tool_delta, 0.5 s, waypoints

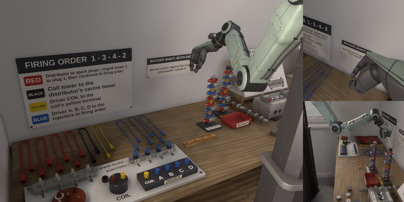R 235 385 1276, -29 94 -17, -50 0 87, 1, tips 19 41 149, 21 71 151, 8 52 90, -13 48 79. Base. Camera 1501, 1 41 91, 100 -2 0

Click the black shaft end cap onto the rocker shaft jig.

R562470553508488474518t501487500i499513499m500500500r500500500 B500500500
